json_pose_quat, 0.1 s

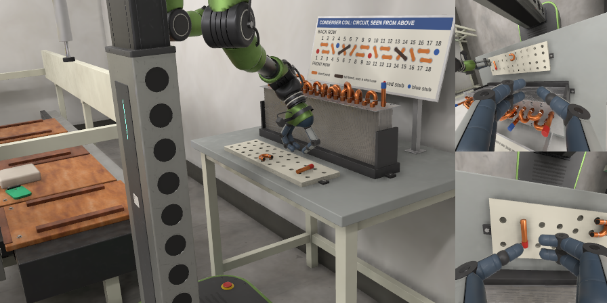R 294 -142 75, 4 8 -100, -23 97 7, 21, tips 0 -20 129, 12 19 131, -12 19 131. L 363 293 298, -14 -45 -88, 24 85 -48, 17, tips 0 18 146, 12 -17 147, -12 -17 147. Base. Camera -520 -1291 522, 43 86 -29, 88 -46 -7
{"right": {"position": [0.294, -0.142, 0.075], "rotation": [0.025, -0.114, 0.992, 0.038], "gripper": 0.021, "thumb": [0.000, -0.020, 0.129], "index": [0.012, 0.019, 0.131], "middle": [-0.012, 0.019, 0.131]}, "left": {"position": [0.363, 0.293, 0.298], "rotation": [0.040, -0.135, -0.960, 0.242], "gripper": 0.017, "thumb": [0.000, 0.018, 0.146], "index": [0.012, -0.017, 0.147], "middle": [-0.012, -0.017, 0.147]}, "base": [0.000, 0.000, 0.000]}

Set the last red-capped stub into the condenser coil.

{"right": {"position": [0.293, -0.153, 0.051], "rotation": [0.012, -0.084, 0.996, 0.003], "gripper": 0.022}, "left": {"middle": [-0.012, -0.016, 0.146]}}
